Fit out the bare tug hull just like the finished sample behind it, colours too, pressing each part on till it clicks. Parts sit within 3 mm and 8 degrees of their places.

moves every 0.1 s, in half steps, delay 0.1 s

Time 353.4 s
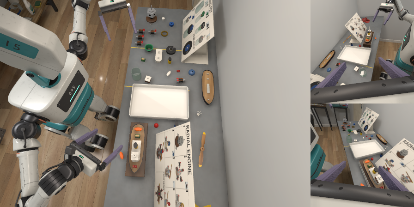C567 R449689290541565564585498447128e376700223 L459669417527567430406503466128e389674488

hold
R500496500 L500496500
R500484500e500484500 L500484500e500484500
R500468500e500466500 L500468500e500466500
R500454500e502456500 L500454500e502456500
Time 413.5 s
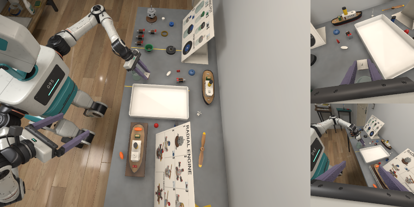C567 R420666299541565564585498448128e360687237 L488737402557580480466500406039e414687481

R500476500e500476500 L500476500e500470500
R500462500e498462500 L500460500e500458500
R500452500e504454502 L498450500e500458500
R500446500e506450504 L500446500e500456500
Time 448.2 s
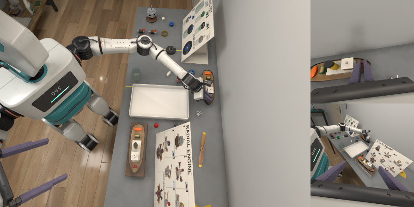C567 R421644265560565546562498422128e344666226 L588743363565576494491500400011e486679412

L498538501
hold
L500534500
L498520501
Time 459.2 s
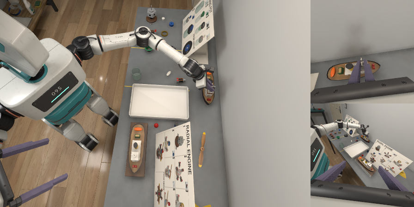C567 R421644265560565546562498422128e344666226 L589730375564577494491499400013e484673422

L500500500
hold
hold
hold
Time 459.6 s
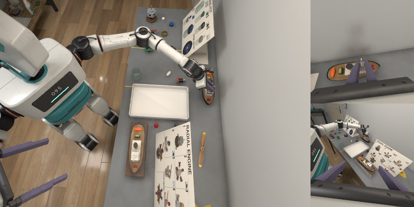C567 R421644265560565546562498422128e344666226 L589730375564576494491500400020e484673422

L498500501
L492484501
L484464503
L484448503
L489438500
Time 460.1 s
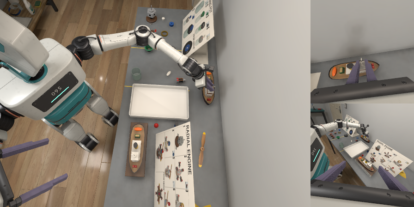C567 R421644265560565546562498422128e344666226 L587726375564576495491500400020e484672424

L496428499
L497420499500500500540
L500412500
L502402499
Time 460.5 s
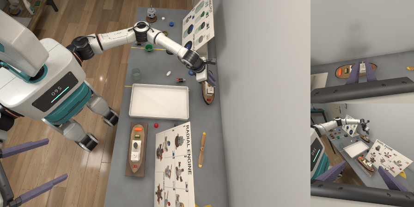C567 R421644265560565546562498422128e344666226 L586711375564576495491500400020e483667425

L500396500
L500394500
L500396500
L496396501
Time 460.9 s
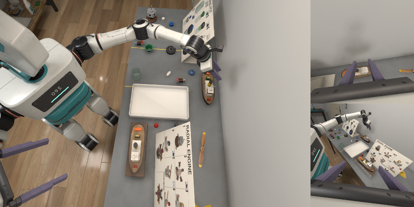C567 R421644265560565546562498422128e344666226 L586688375564576494491500400056e484660421

L489398510e496448478
L475408519
L453446536
L438494547
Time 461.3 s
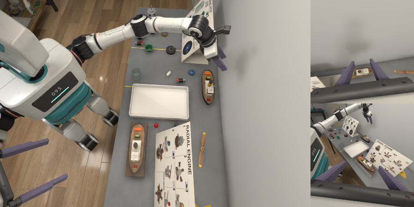C567 R421644264560565546562498422128e344666226 L583666377564576494491500400060e483650417

L449546543
L469586526
L486606509
L496610501
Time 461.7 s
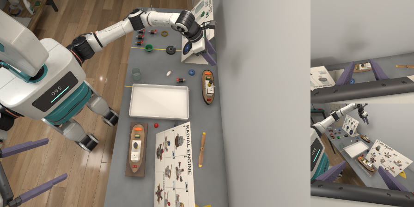C567 R421644265560565546562498422128e344666226 L572674385565576495492500400060e479657433

L498608501
L498606501
L500594500
L500582500
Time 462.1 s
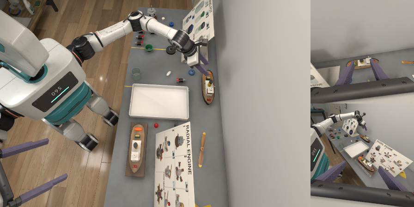C567 R421644265560565546562498422128e344666226 L572697386565576495492500400060e476664440

L500562500e493506509
L498542501
L498520501
hold
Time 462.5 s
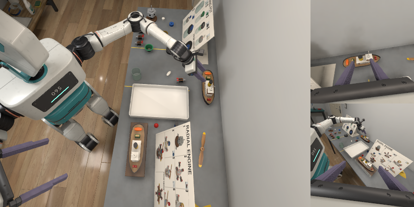C567 R421644265560565546562498422128e344666226 L572711386565576495492500400060e475667442

L500500500
hold
hold
hold
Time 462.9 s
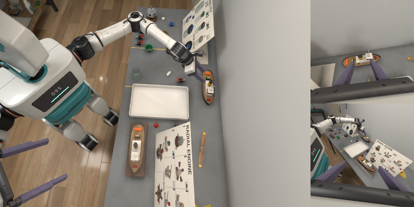C567 R421644265560565546562498422128e343666226 L572712386565576495491500400060e475667442

hold
hold
hold
hold
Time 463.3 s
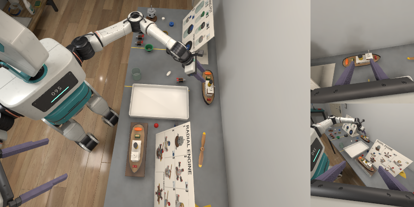C567 R421644265560565546562498422128e344666226 L572712386564576495491500400060e475667442

done
